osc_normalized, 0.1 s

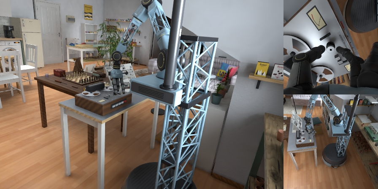R 559 -33 150, 0 0 -100, -88 48 1, 35, tips 0 -30 176, 30 125 157, 0 28 178, -30 125 157. Base. Camera -507 1002 630, 57 -75 -33, -78 -63 8

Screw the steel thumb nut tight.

[0.002, 0.003, 0.000, 0.000, 0.000, -0.023, 0.70, 0.000, 0.019, 0.000, 0.000, 0.000, 0.000, 0.000, -0.025, 0.000, 0.000, 0.000, 0.000, 0.000, 0.000, 0.000]
